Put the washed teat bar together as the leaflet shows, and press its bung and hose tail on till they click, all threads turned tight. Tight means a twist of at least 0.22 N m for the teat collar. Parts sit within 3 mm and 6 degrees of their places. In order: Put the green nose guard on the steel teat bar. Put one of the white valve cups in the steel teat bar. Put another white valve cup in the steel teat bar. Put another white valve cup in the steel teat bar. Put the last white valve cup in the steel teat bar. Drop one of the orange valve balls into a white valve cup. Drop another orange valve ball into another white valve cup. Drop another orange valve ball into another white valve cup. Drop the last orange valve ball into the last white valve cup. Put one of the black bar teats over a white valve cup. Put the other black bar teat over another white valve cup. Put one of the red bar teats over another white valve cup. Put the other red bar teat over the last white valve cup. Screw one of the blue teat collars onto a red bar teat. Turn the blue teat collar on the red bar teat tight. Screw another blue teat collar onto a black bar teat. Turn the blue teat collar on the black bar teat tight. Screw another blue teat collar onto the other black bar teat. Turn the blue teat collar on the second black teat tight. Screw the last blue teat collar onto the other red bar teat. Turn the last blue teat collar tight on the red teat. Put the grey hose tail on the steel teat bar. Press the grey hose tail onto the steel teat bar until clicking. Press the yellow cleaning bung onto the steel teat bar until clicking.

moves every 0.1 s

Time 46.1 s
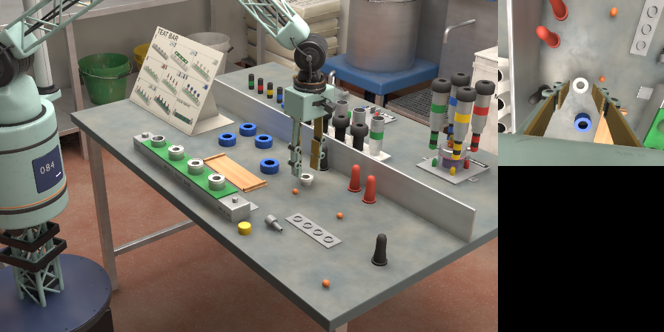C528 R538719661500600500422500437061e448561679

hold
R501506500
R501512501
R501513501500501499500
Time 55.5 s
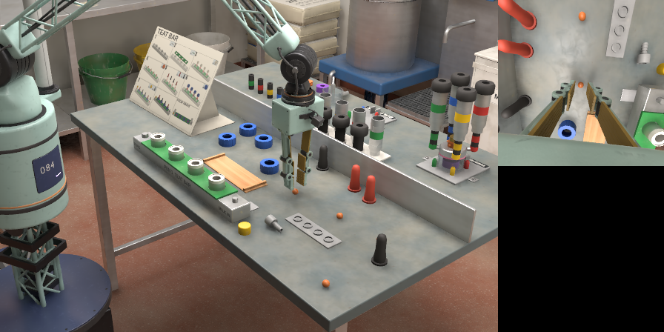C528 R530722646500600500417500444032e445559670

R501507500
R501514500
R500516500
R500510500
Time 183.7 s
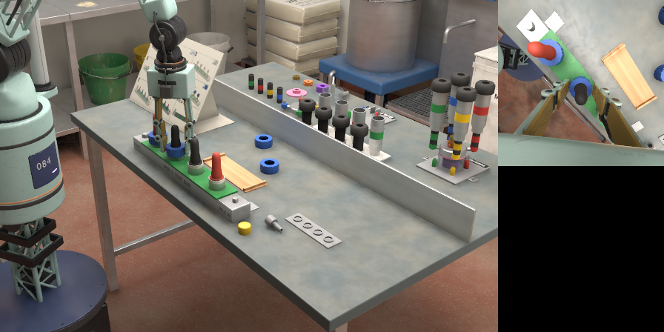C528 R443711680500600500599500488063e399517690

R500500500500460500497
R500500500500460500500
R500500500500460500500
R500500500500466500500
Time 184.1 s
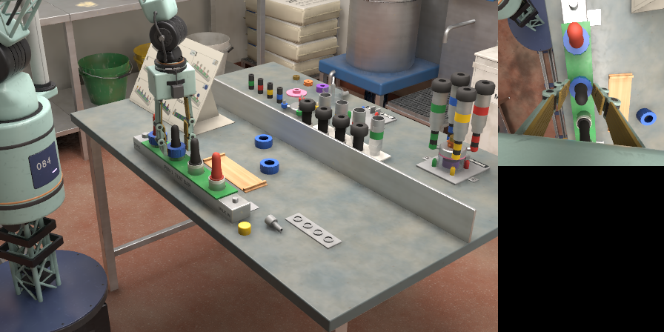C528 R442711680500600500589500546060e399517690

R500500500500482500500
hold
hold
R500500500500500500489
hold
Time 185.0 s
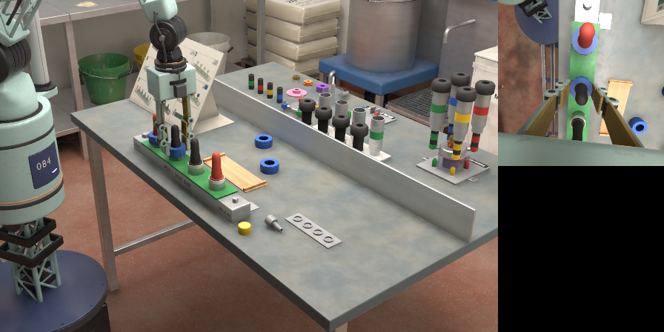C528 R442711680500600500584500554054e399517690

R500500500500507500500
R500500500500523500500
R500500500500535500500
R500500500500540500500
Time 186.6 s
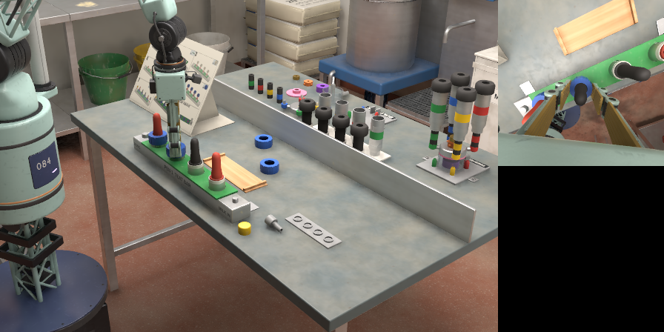C528 R442712680500600500500500400054e399517690

R501500500500541500500
R501500500500540500500
R501500500500541500500
R501500500500541500500
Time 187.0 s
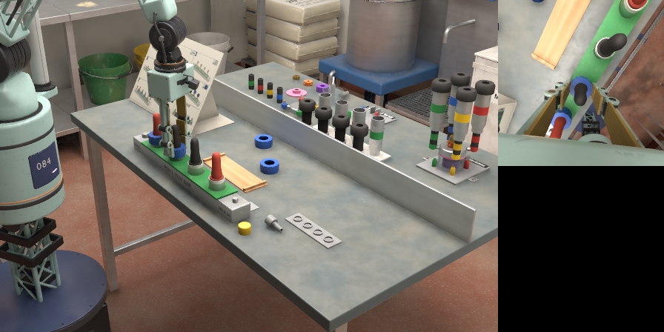C528 R442712680500600500442500419054e400518690

R501500500500541500500
R501500500500540500500
R501500500500541500500
R501500500500541500500
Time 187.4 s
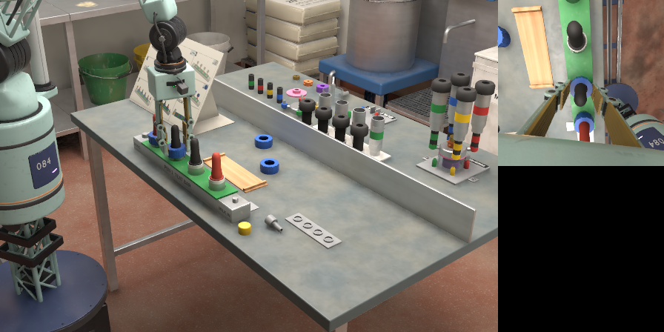C528 R442712680500600500405500468054e400518690

R501500500500540500500
R501500500500541500500
R500500500500540500500
R500500500500533500500
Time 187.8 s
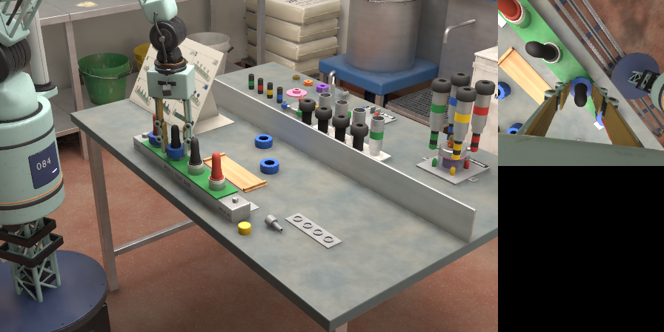C528 R442712680500600500404500527054e400518690

R500500500500525500500
R500500500500517500500
R500500500500511500500
R500500500500508500500
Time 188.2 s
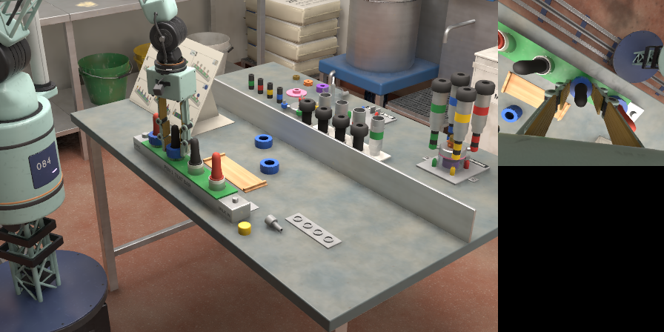C528 R442712680500600500415500553054e400518690

R500500500500506500500
hold
hold
R500500500500502500514
hold
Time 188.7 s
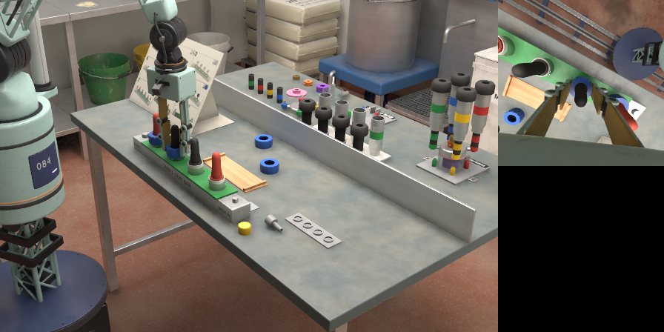C528 R442712680500600500417500556054e400518690

hold
hold
hold
hold
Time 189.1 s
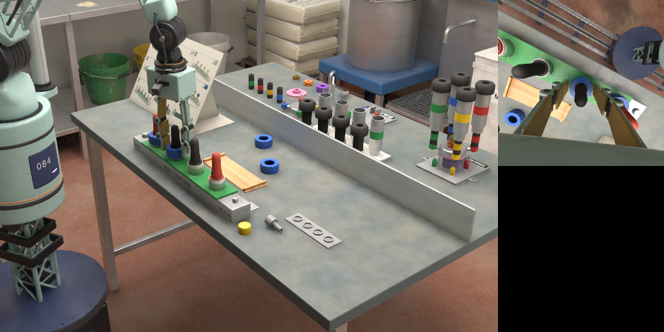C528 R442712680500600500418500557068e400518690

hold
hold
R500494500
R500485500500498500500
R502468501500490500500
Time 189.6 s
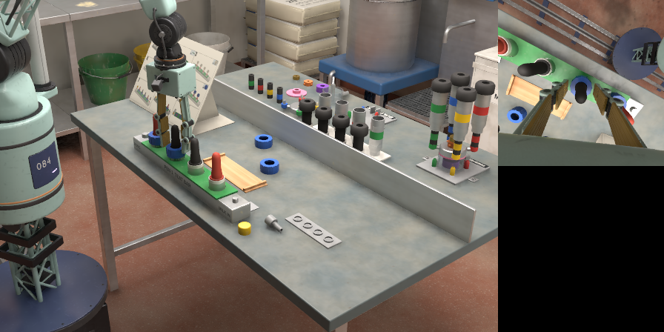C528 R442707680500600500416500555069e397516691

R505455503500481500500
R511446508500473500500
R520450514500467500500
R533468521500463501500
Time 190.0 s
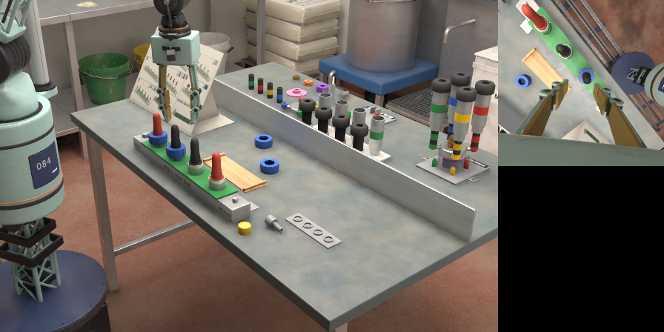C528 R449686684501600499401501515069e381506697

R542490528500460501500
R551507533501456501500
R553512536501452500500
R555515537501451499500
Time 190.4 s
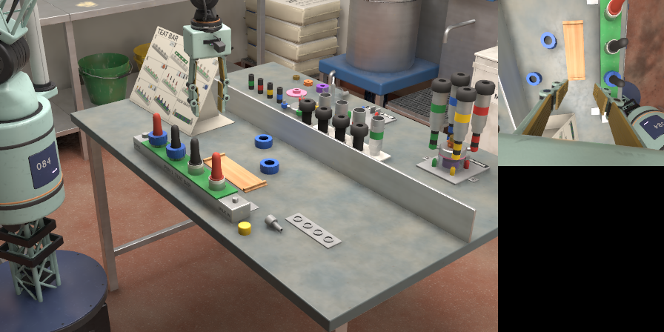C528 R470688698499600499413498451069e393512704

R554515537501451499500
R554515537501451499500
R556517538502452498500
R555520538502455498500
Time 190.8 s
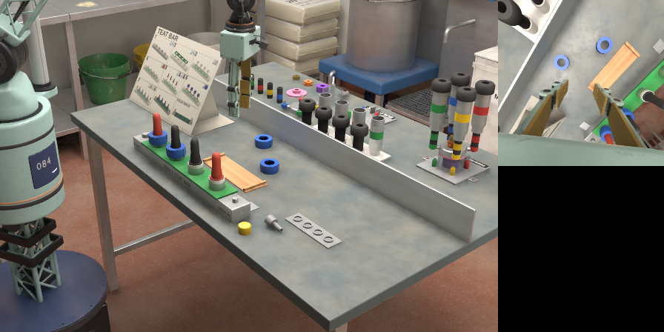C528 R493695714497600499467498406069e410524712

R552525535502458498500
R542539528502462497500
R529550519502468497500
R515548510501479497500
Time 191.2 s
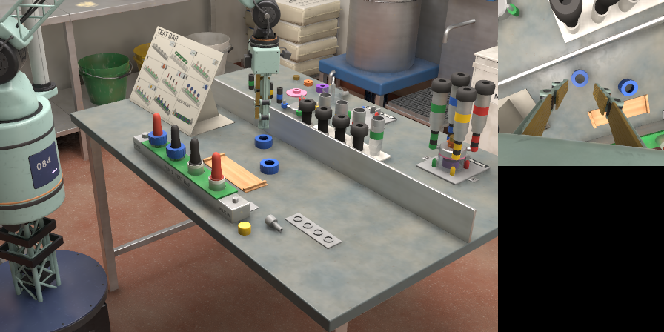C528 R508711725497600499518500402069e428539719

R506537504501489497500
R501522501501495497500
R500512500
R500504500
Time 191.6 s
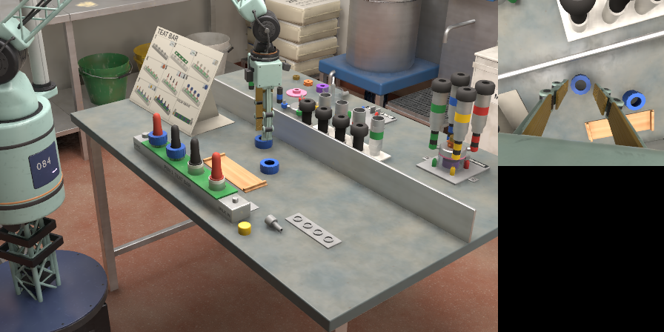C528 R509720725499600500525500403069e433545720

hold
hold
hold
R501504500
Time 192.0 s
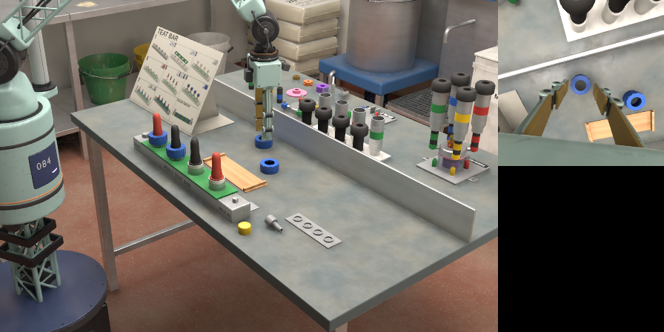C528 R509720725500600500525500403068e433545720

R501509501
R500515501
R500517500
R500514500
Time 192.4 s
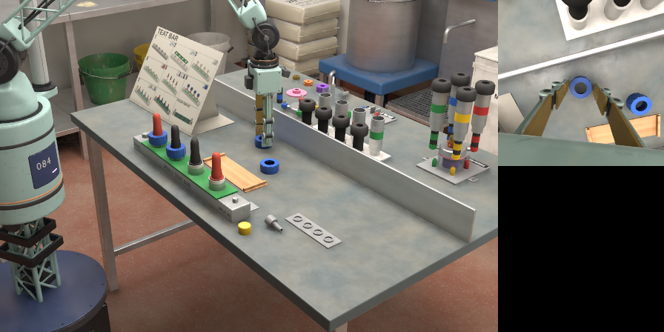C528 R509726725499600500524500403069e436548720

R500508500
hold
hold
hold
R500500500500500500483
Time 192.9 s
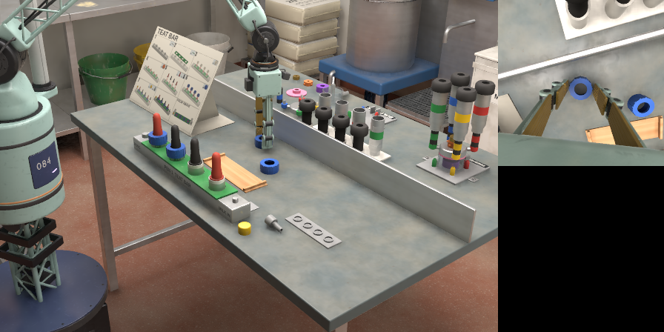C528 R509727725500600500524500403069e437550720

R500500500
hold
hold
hold
hold
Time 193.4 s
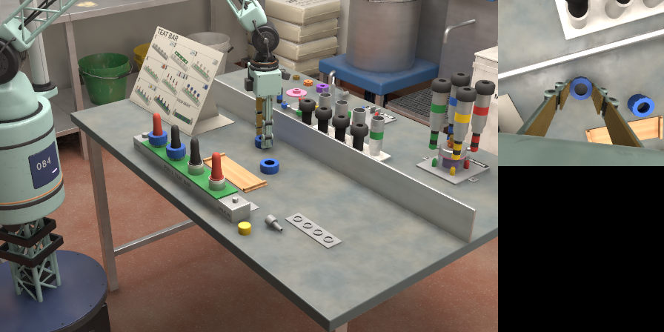C528 R509727725500600500524500403055e437550720

R500494500500499500500
R499486498500496500500
R492474490500487500500
R484465480500477500500
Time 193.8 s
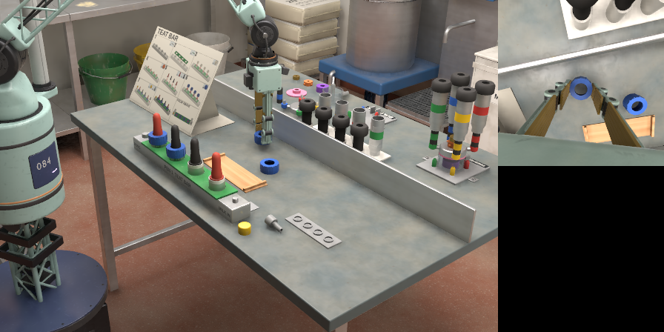C528 R508722724500600500533500406055e433545719

R477463470500470500500
R474468465500466501500
R474475464500465502500
R474477465499464502500
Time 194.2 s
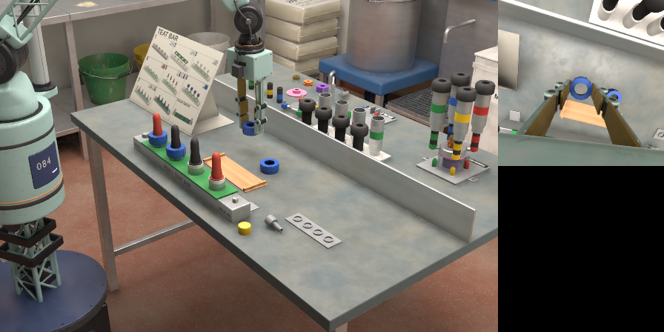C528 R497708710502600501574499432055e421532710

R475479466498464502500
R476481467498464502500
R477483468499465502500
R476483467499465502500
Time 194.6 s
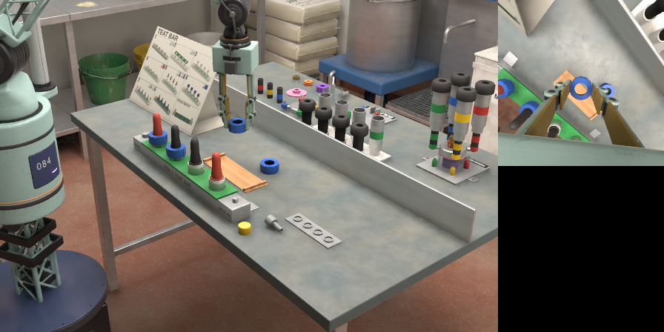C528 R487699696501600501598499480055e411524702

R476482467499465501500
R475482468499464501500
R475482467499465501500
R474482465498466501500
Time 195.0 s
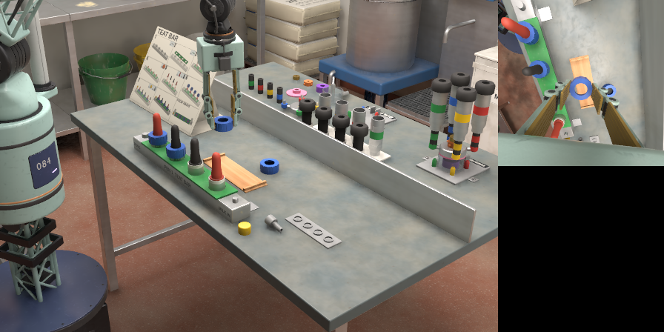C528 R477691682501600501595498532055e400517695

R472481463498466501500
R471481461499467501500
R470484459499471502500
R471490461499476502500
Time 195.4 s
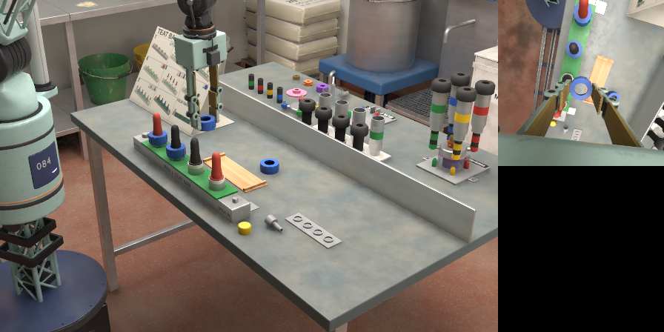C528 R464683665502600501569498573055e388511687

R480502472498484502500
R490511485498491502500
R497514495
R499510499499499501500
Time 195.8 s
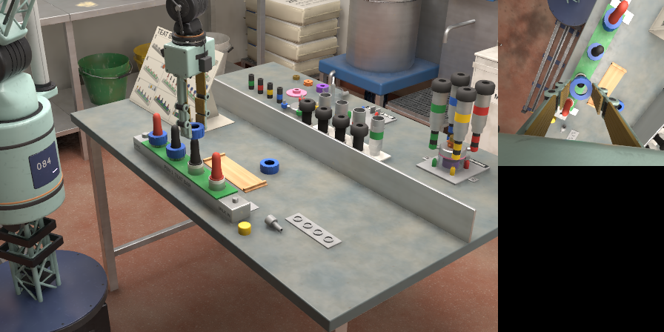C528 R459686657500600500556500583055e387511683

hold
hold
hold
hold
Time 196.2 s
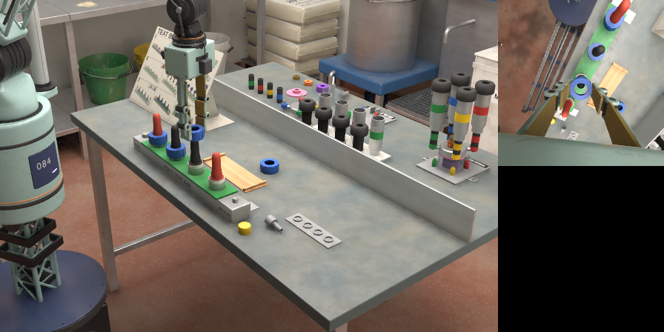C528 R459687658500600500556500583055e388512683

R500506499
R500513499
R500524500
R500532500
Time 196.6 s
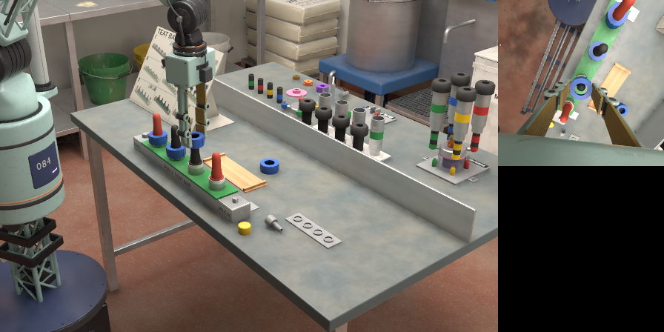C528 R459694657499600500556500583055e392514682

R500537500
R500534500
R500525500
R500517500
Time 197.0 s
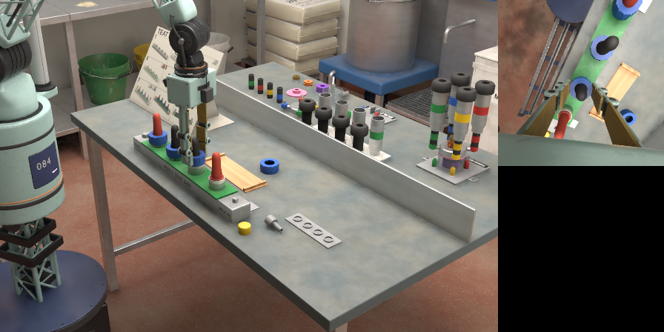C528 R459708657499600500556500583055e402521678

R500509500
R500505500
hold
R499503500
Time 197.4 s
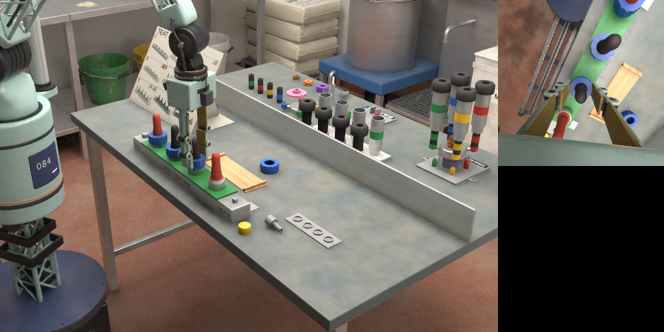C528 R459709657500600500556500583055e403523678

hold
hold
R499503500500517500500
R500503500500534500500
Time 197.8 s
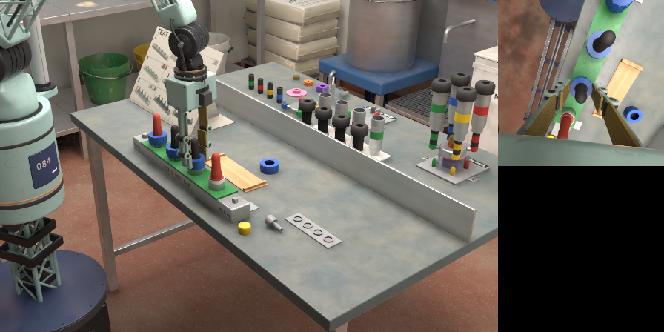C528 R459709657500600500569500572055e403522678

R500503500500541500500
R500503500500541500500
R500503500500542500500
R500503500501541500500
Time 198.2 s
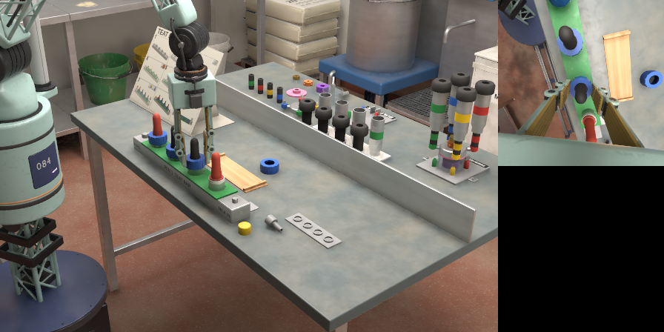C528 R459709657500600500598500519055e403523678

R500503500501541500500
R500503500500541500500
R500503501499542500500
R500503501500542500500
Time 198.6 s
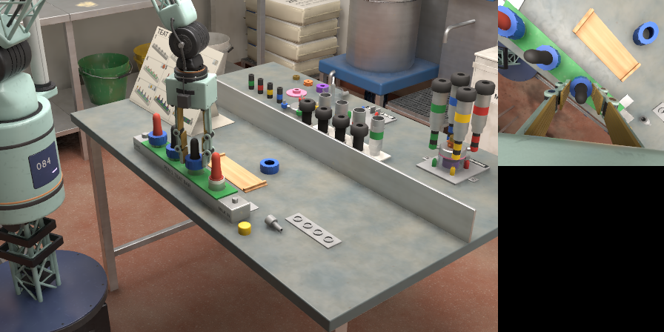C528 R459710657500600499591500459055e403523678

R500503500501541500500
R500503500501541500500
R500503500500542500500
R500502500500542500500
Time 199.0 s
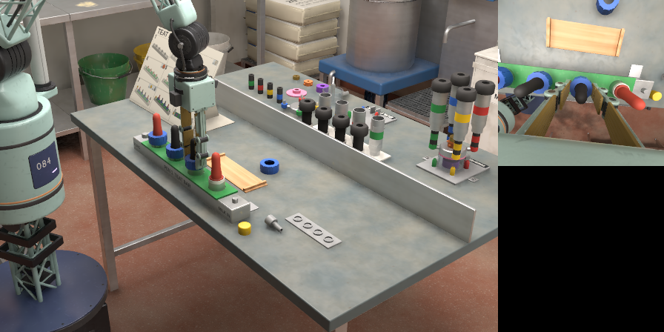C528 R459710657500600500551500414055e403523677

R501502500500541500500
R501502500500541500500
R501502500500541500500
R500502500500541499500
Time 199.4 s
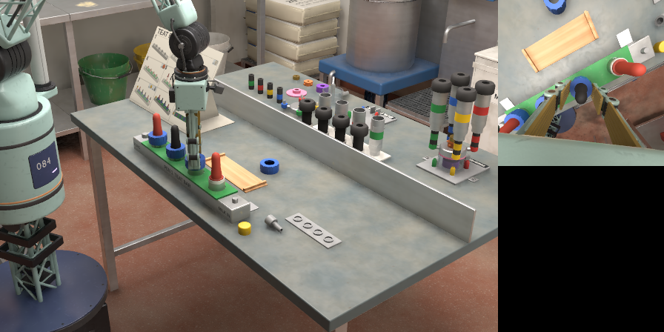C528 R459710657500600500492500400055e404523677

R500502500500542499500
R501502500500542500500
R501502500500541500500
R500502500500541500500
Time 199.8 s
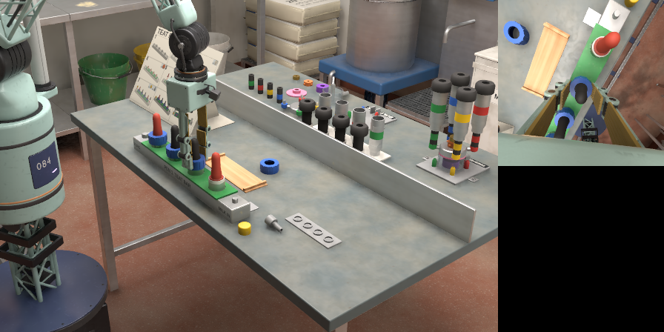C528 R459710657500600500436500423055e404523677

R500502499500541500500
R500502499500541500500
R500502499500542500500
R500502500500542500500
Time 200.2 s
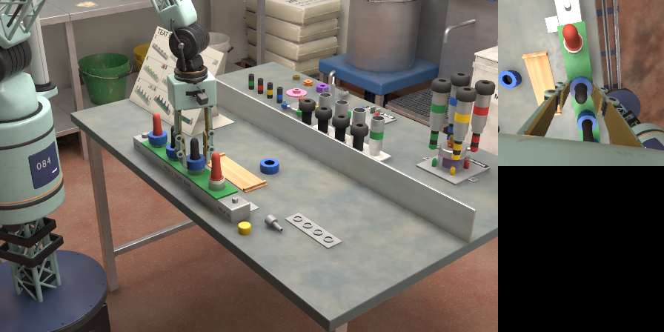C528 R459710657500600500403500475055e404523677

R500502499500541500500
R500502499500541500500
R500502499500541500500
R500502499500541500500
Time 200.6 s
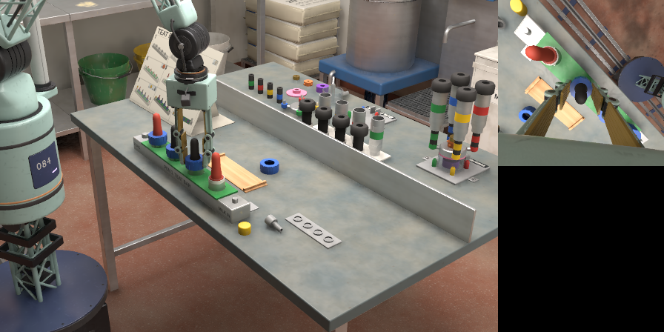C528 R459710657500600500406500535055e404523677

R500501499500542500500
R500501499500542500500
R500501500500541500500
R500501500500541500500
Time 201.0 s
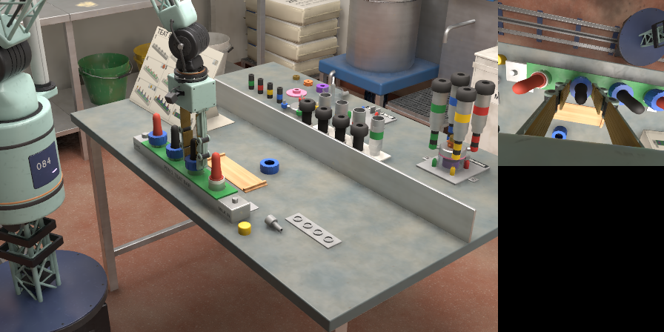C528 R459710657500600500444500583055e404523677

R500501500500541500500
R499501500500541500500
R499501500500541500500
R499501500500530500500
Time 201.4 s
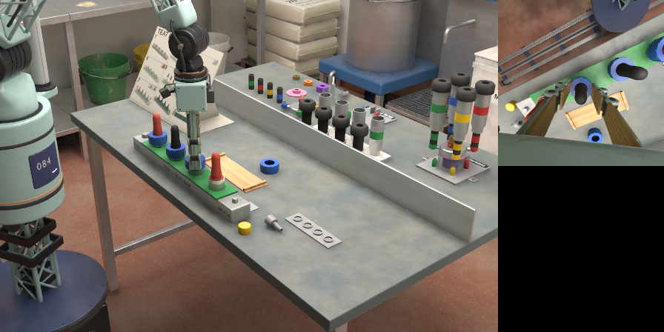C528 R459710657500600500501500600055e404523677

R500501500500514500500
hold
hold
R499501500500499500510
